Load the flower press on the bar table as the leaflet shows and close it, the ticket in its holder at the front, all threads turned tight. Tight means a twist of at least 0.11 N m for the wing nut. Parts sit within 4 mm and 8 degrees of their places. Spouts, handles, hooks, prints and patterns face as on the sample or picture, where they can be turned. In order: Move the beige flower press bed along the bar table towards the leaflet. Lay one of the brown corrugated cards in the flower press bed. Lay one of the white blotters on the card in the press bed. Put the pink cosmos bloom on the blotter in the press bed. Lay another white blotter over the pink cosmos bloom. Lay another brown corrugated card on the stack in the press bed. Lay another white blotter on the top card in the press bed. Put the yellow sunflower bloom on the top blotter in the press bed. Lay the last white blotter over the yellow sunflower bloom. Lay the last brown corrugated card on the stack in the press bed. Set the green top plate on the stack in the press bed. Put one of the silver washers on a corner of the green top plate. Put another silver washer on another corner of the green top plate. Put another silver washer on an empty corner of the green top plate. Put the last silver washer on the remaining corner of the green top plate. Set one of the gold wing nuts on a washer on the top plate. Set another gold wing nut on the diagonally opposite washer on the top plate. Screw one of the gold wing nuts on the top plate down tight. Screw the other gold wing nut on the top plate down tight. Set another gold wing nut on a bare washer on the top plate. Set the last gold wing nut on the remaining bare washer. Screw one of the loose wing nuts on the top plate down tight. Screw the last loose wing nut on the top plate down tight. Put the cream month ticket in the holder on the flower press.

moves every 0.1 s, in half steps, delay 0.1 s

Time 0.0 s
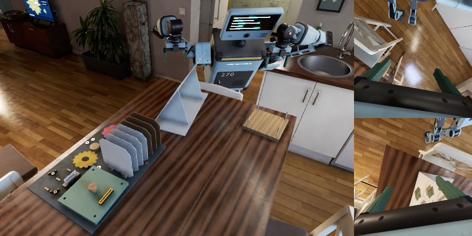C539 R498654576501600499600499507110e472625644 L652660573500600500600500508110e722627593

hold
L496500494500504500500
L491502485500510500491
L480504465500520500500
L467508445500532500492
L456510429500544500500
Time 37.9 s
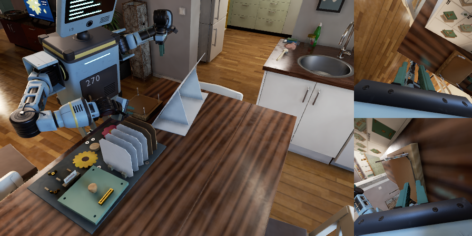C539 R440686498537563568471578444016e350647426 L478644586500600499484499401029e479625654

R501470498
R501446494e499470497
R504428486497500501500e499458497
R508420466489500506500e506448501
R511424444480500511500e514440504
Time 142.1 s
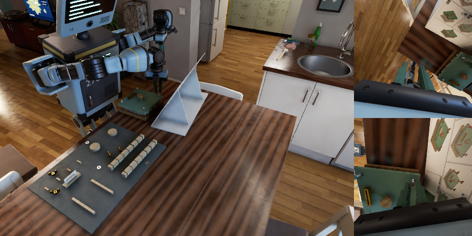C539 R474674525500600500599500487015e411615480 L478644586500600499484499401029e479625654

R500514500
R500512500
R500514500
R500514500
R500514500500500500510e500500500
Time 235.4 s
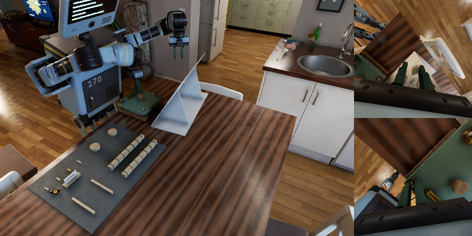C539 R443678542500600500547499412011e408601476 L503645575499600501599500514028e485620642

R500500500
hold
hold
hold
R500500500500500500508
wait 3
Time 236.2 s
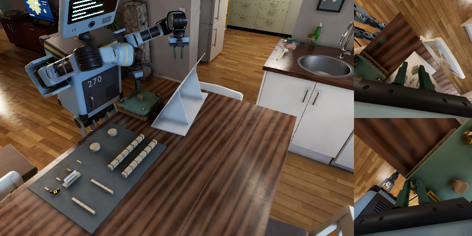C539 R443678542500600499547499412019e408601476 L503645575499600501599500514028e485620642

R500496500
R500484500
R500466496
R497444488
R490440472
R482456446500502500500
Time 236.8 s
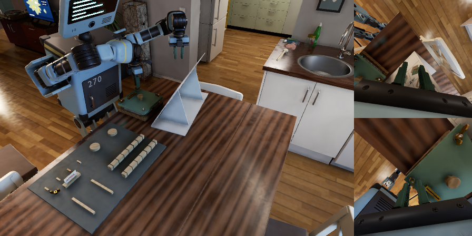C539 R442671540500600500547499412019e405598475 L503645575499600501599501514028e485620642

R474478424
R468498408500502500500
R464508400
R464512400500502500500e435510422
R464510400e429508428
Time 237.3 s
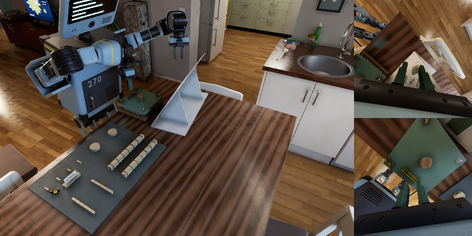C539 R435666519501600500545499411019e392596456 L503646575499600501599501514028e485620642

R464510400499502502500
R465512398
R467510399498502499500
R464510400498502499500
R464510400499502502500e413524454
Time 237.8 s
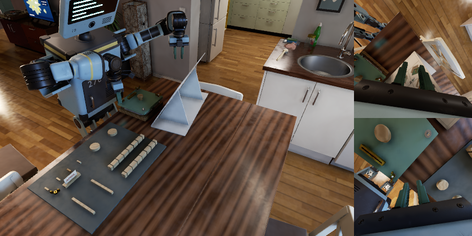C539 R425669491501600500544499410019e371602437 L503645575499600501599500514028e485620642

R466510401e413526460
R466510401500502500500e416530468
R464510400e417530475
R465510398498502499500
R467510399498504499500
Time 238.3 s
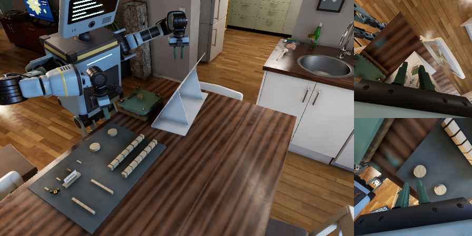C539 R415672463501600500542500409019e347610427 L503646575499600501599501514028e485620642

R464512400 L500502500
R466510401
R464510400499502502500
R464510400e452520501
R467510399498502499500
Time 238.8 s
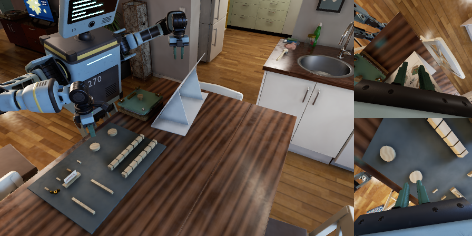C539 R405674435500600500540500408019e328620424 L503646575499600501599501514028e485620642

R467510399498502499500
R464510400
R464510400500502500500
R467510399
R467510399498504499500e496504500
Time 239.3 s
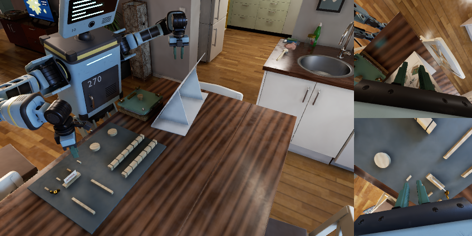C539 R395677407501600500539500408019e319625425 L503645575499600501599500514028e485619642

R466510401e505500498
R467512403e512500497
R472524414499502502500
R479530432
R488534462
